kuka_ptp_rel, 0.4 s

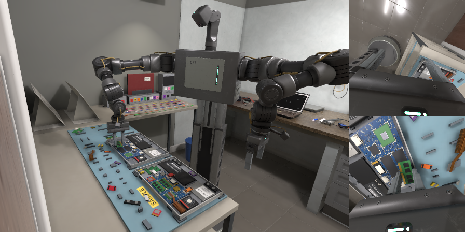R joints 84 53 -114 114 -65 -15 -86, 417 -356 63, 0 0 -100, 82 -57 0, 29. L joints 106 51 -125 129 -66 -6 -122, 398 338 159, 0 0 -100, 97 -26 0, 110. Torso joints 821. Base. Camera 1182 363 570, -85 -42 -32, -46 89 5

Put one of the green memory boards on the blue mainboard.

R: PTP_REL {A1 -1.75, A2 -3.63, A3 -0.08, A4 -1.82, A5 0.83, A6 -1.11, A7 -5.37}
R: GRIP(18.7)
L: PTP_REL {A1 -0.06, A2 0.06, A3 -0.02, A4 -0.11, A5 0.05, A6 -0.01, A7 -0.17}
